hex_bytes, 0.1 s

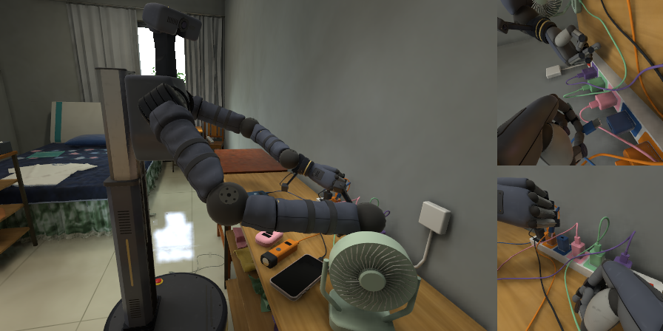R 290 403 663, -33 79 52, 85 0 53, 0, tips 21 44 80, 17 48 125, 6 43 75, -10 40 66, -21 35 61. L 346 317 814, 87 43 22, -26 4 97, 0, tips 16 -39 107, 19 -52 109, 7 -45 63, -10 -43 56, -22 -41 51. Base. Camera 442, 1 28 96, 100 -3 0

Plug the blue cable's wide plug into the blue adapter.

800800800800800800FFF8008008008008008008008008008008008008008008008007FE80C8057D77F7FFF800800800800800800800800800800800800800800800800800800
